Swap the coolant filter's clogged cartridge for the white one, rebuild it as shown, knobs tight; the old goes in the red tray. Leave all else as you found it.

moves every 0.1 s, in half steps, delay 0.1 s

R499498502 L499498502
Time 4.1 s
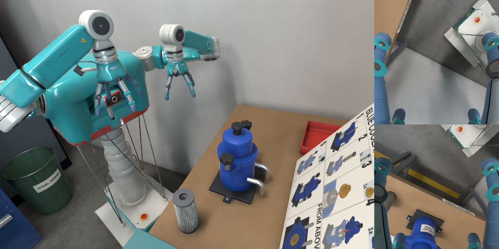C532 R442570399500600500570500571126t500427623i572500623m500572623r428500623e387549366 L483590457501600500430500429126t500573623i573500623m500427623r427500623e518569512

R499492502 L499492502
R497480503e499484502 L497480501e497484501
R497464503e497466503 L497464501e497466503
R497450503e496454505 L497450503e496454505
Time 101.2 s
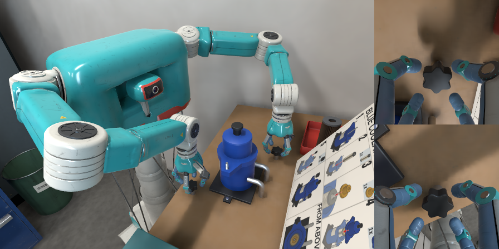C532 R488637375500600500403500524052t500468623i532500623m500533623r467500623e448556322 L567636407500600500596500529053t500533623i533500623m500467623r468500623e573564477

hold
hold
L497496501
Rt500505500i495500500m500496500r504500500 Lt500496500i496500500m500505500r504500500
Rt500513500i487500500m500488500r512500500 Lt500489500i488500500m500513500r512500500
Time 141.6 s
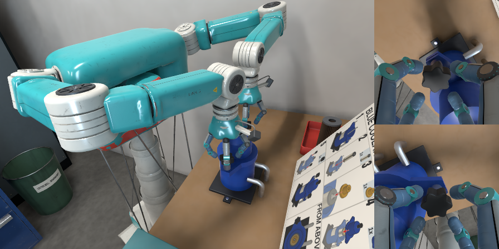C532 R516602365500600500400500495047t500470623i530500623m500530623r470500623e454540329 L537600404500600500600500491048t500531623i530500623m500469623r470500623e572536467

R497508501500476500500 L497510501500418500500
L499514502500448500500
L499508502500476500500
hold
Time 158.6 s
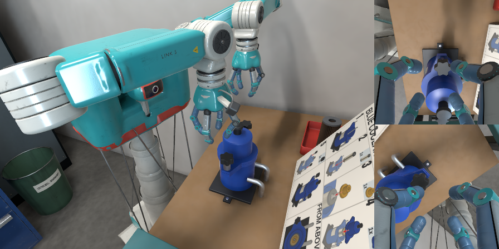C532 R508578360500600500409500541044t500471623i529500623m500529623r471500623e446527324 L538576414500600500597500526049t500531623i532500623m500469623r468500623e569522479

hold
hold
hold
hold
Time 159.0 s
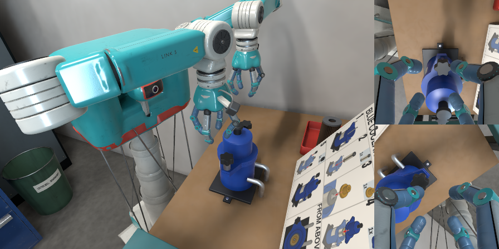C532 R508578360500600500409500541044t500471623i529500623m500529623r471500623e446527324 L538576414500600500597500526049t500531623i532500623m500469623r468500623e569522479

done
